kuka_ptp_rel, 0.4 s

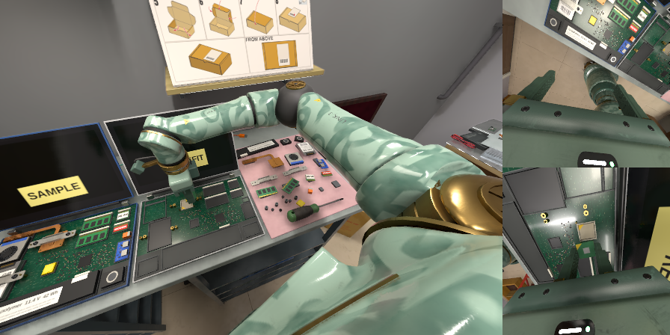R joints 98 22 -98 93 -122 99 143, 494 -68 60, -1 0 -100, 98 -21 -1, 30. L joints 137 61 -103 117 158 -124 99, 402 284 272, 0 0 -100, 0 -100 0, 110. Torso joints 292. Base. Head -36 46. Camera 150 -47 478, 56 -41 -72, -59 -81 0

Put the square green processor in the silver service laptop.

R: PTP_REL {A1 -2.26, A2 -3.69, A3 0.06, A4 -4.92, A5 -0.89, A6 -1.11, A7 2.42}
R: GRIP(19.3)
L: PTP_REL {A1 -0.05, A2 0.10, A3 0.00, A4 -0.03, A5 -0.04, A6 -0.02, A7 -0.10}
